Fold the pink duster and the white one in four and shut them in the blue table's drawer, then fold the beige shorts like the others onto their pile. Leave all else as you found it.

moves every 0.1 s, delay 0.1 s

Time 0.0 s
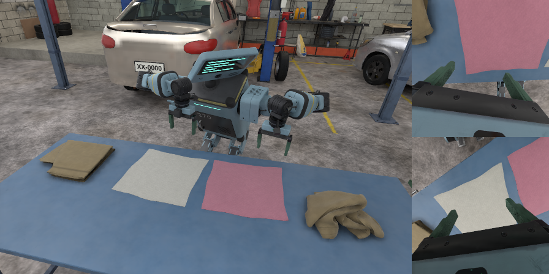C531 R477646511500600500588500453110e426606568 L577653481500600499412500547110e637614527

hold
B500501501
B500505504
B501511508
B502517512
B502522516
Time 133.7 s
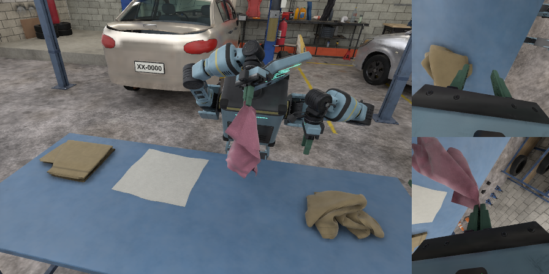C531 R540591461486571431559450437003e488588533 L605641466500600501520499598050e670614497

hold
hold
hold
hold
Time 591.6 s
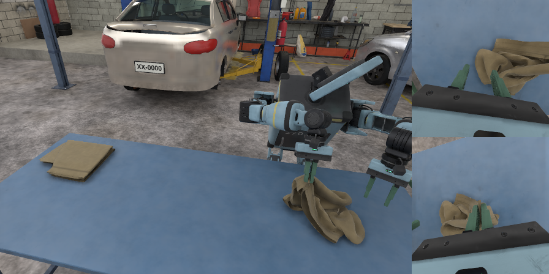C531 R593643419491591459402500520006e551615499 L643652403481595477423501564049e708619467

L468514487500495501500
L467517488499496500500
L467521489499497500497
L470525490499496500500
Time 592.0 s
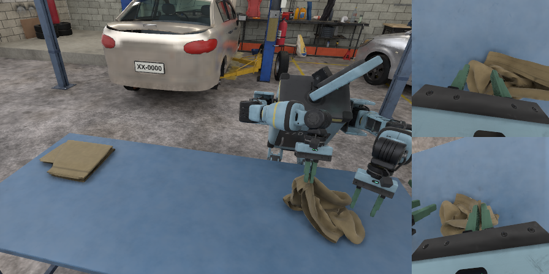C531 R593643419491591459402500520006e552615499 L632658398482595475420500560049e695622467

L473527491500496500500
L480527494500496500500
L486528498499497500500
L493530499499498500500
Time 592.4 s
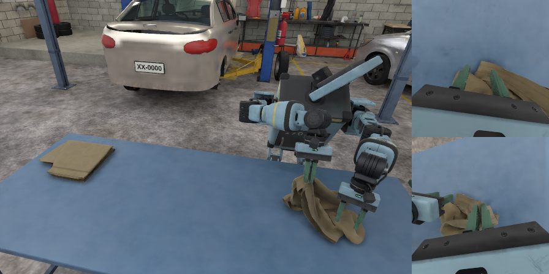C531 R593643419492591459402500520006e552615499 L621669394483595475416500555046e676628470

L496531500
L498528501
L499523503
L500516503e509505496
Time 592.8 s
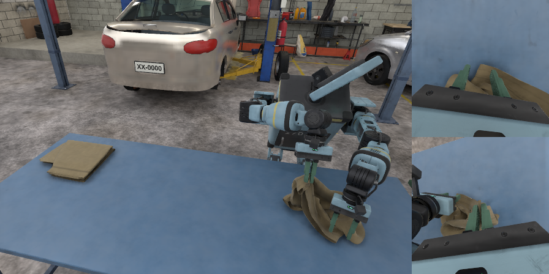C531 R593643419492591459402500520006e551615499 L619683395483595474416500554046e677636469

L501510502e507500498
L500504501e503500499
L500502500
hold
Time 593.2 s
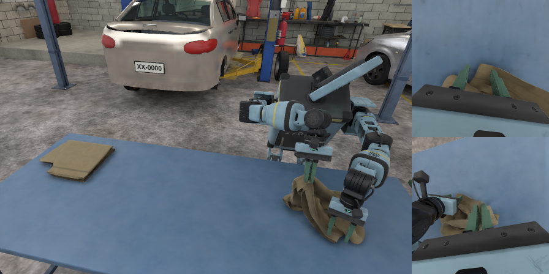C531 R593643419491591459402500520006e551615499 L620686395483595474416500554046e679637468

hold
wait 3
L500500501
hold
hold
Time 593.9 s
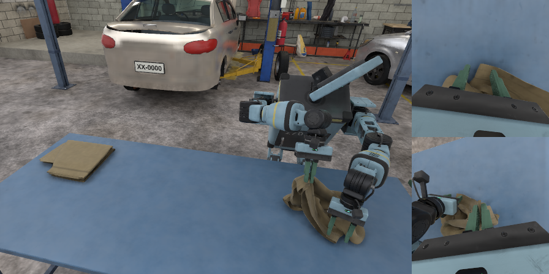C531 R593643419492591459402500520006e551615499 L620686396483595474416500554046e679637468

hold
L500501500
L500503500
L500506501
L500508501
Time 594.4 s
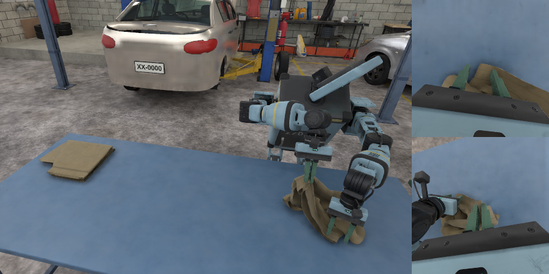C531 R593643419492591459402500520006e552615499 L620687395483595474416500554046e679637468

L500509501
L500509501
L500507501
L500505500
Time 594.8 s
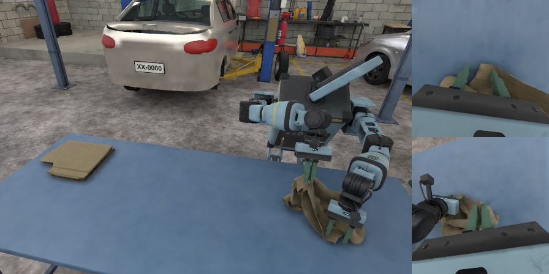C531 R593643419492591459402500520006e552615499 L620690396483595474416500554046e680639468

hold
hold
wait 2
L500504500500500500496
hold
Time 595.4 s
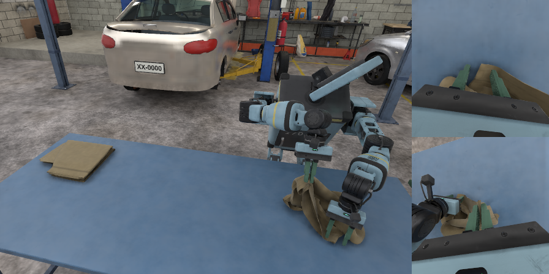C531 R593643419492591459402500520006e551615499 L620691396483595474416500554046e680639468

L501503500500500499500
hold
L500504500500500499496
hold
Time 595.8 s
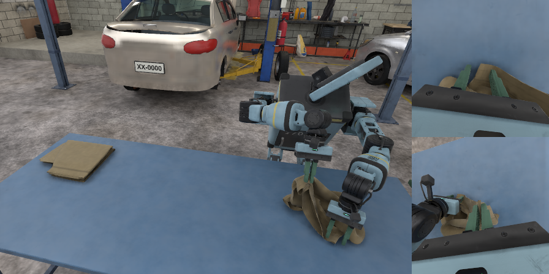C531 R593643419492591459402500520006e551615499 L619691396483595474416499554038e681639467

L501504500500500499496
hold
L501504500500500499495
hold
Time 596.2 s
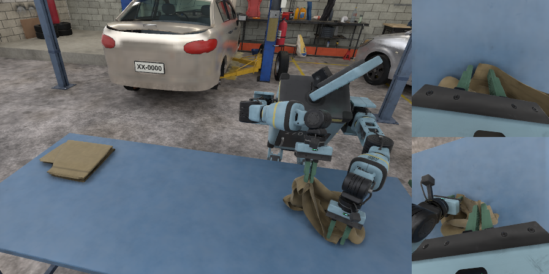C531 R593643419492591459402500520006e551615499 L619691396483595474416499554030e681639467

L501504499500500499494
hold
hold
hold
L501504500500500499496
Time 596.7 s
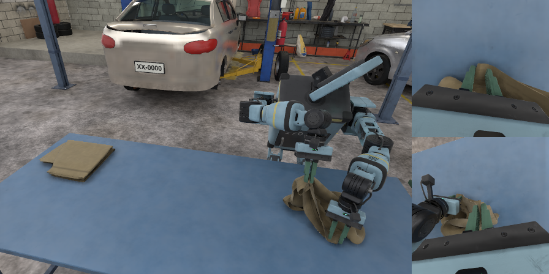C531 R593643419492591459402500520006e551615499 L619691396483595474416499554024e680639468

hold
hold
hold
L501504499500500499496
hold
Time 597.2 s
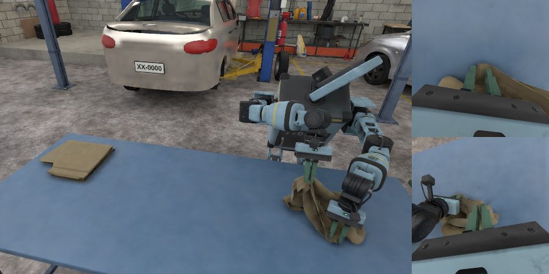C531 R593643419492591459402500520006e551615499 L619691396483595474416499554017e680639468

hold
hold
L501504500500500500495
hold
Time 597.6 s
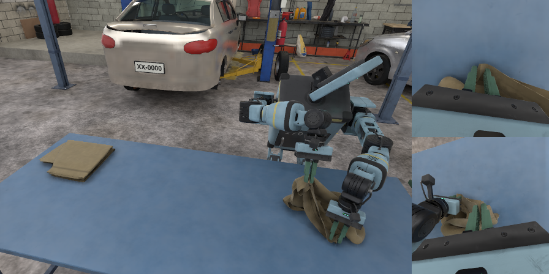C531 R593643419492591459402500520006e551615499 L619691396483595474416499554013e680639468

hold
hold
L501504499500500499494
L501504499500500499494
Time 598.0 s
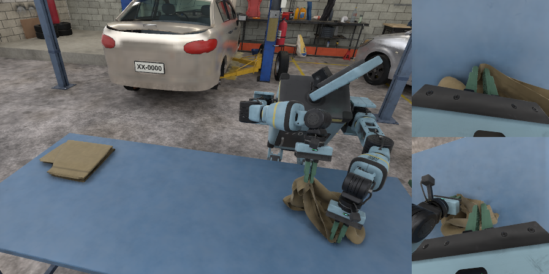C531 R593643419492591459402500520007e551615499 L619690396482595474416499554006e681639467

hold
hold
hold
L501504500500500499490
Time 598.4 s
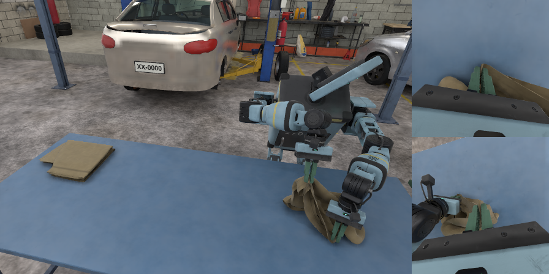C531 R593643419492591459402500520007e551615499 L619691396482595474416499554006e680639468

hold
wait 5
L502502499
R498498501 L503499499499499500500
R496497502499500501500 L504493499
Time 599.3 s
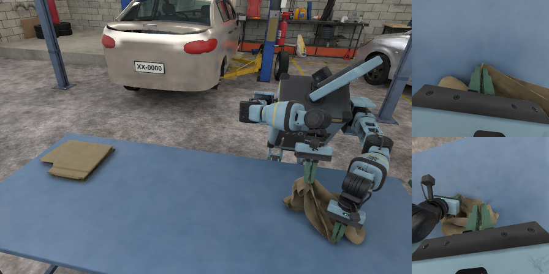C531 R593643419492591459402500520007e551615499 L619690396483595474416499554004e680639468

R495496502 L506487498499498500500
R494495503499500500500 L508481498
R494495504498500500500 L509478499499498500500
R494494505498500501500 L510476499499497500500
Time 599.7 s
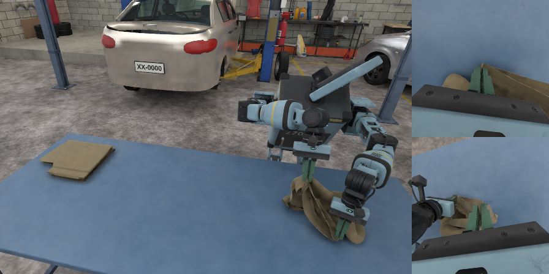C531 R591641420491590457402500520006e548614501 L622684396483595473415500552004e685635466

R494494505498500501500 L511474499498497501500
R494495505 L512475501498497501500e519483498
R494496505499500500500 L514476502498496501500
R494495506499500501500 L515477503498496501500
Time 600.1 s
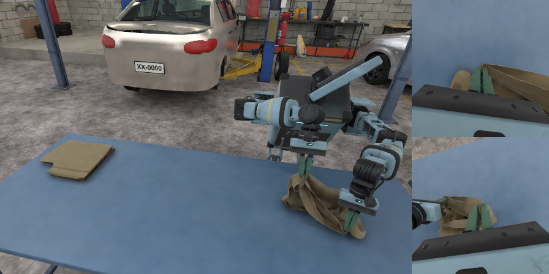C531 R588639421491589454402500520006e546614503 L626674396483594469413500549003e691630466

R495495506499500501500 L516477504498496502500
R495495506498500500500 L516476505497496502500
R495494507 L516477507497496501500
R495494507499500501500 L516478507498496500500
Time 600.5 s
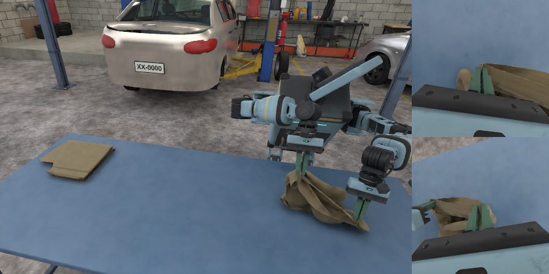C531 R586637424490587452402501520007e541613505 L633663399482592464410500543003e704623466

R496493507499500501500 L516478507498496500500
R496493507499500501500 L514479507497496501500e517486503
R496492508499500501500 L513479508497495501500e516485504
R496491508498501501500 L512478508497495500500
